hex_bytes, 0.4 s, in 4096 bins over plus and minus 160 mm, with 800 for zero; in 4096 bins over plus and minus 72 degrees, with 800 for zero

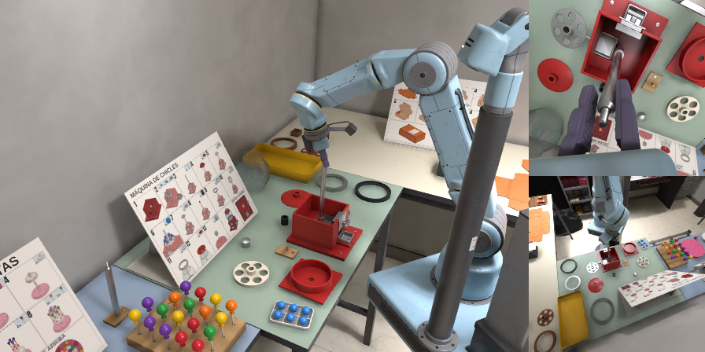R 173 653 1200, 30 95 2, 9 0 -100, 20. Base. Camera 918, 0 50 86, 100 0 0

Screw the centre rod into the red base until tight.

8268018198AB6C146EB93800800800
